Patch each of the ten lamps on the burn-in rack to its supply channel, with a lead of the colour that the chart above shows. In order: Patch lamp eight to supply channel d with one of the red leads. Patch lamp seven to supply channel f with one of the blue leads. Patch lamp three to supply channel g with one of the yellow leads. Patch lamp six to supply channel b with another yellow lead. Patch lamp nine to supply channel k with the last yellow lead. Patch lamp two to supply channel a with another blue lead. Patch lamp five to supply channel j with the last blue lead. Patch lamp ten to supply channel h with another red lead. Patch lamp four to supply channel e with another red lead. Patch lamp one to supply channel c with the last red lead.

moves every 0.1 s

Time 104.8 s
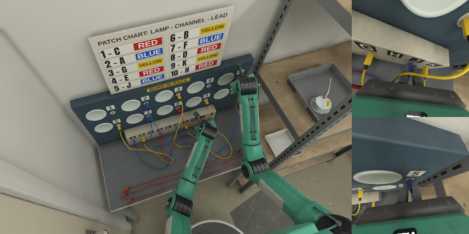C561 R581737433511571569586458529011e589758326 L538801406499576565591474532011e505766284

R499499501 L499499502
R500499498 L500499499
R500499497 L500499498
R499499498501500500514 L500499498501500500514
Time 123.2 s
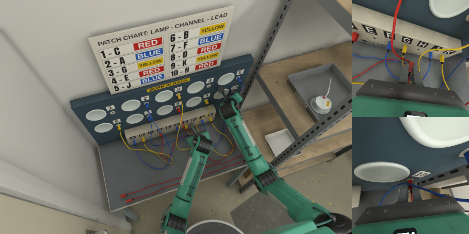C561 R580770434531554578567429522011e606774315 L525795385489577563594487532011e500780267

L497501518
L502507517
L506511514
L510511510
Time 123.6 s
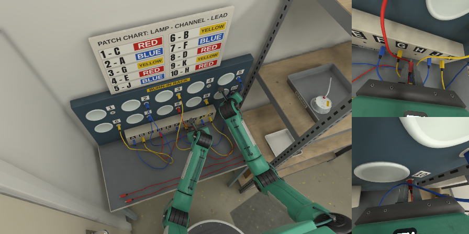C561 R580770434531554578567429522011e606774314 L526798392489577563594487533011e501776273

L510508506
L507505502
L504502500
hold
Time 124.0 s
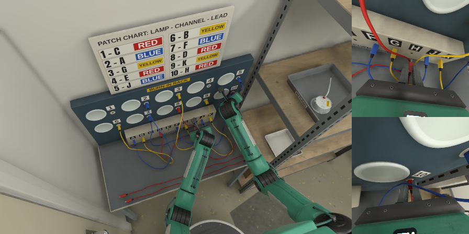C561 R580770434531554578567429522011e606774314 L530801394489577563594487532011e504775274

hold
hold
L500495496
L501490494
L502482491
